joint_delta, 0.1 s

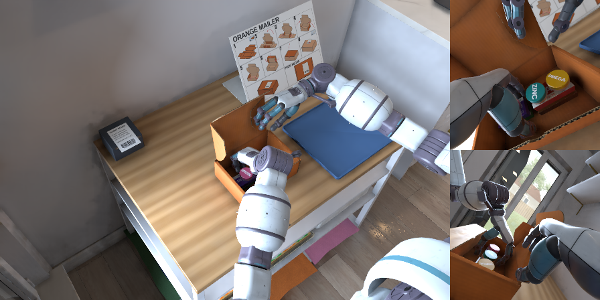R joints 51 29 -25 76 111 -72 -77, 743 -112 938, 8 64 -76, 8 76 65, 56, tips 21 20 153, 30 96 155, 6 97 154. L joints 45 21 -46 105 7 -83 48, 676 16 823, 0 0 -100, -100 0 0, 73, tips 21 -10 153, 29 -104 154, 6 -105 154. Torso joints 518. Base. Camera 102 578 1996, 48 -38 -79, -61 -80 1

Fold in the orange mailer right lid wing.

R483515510525505500506501t501500500i500500500m499501501 L499499499490505503497499t499498500i500503500m499494501 T499 B500500500
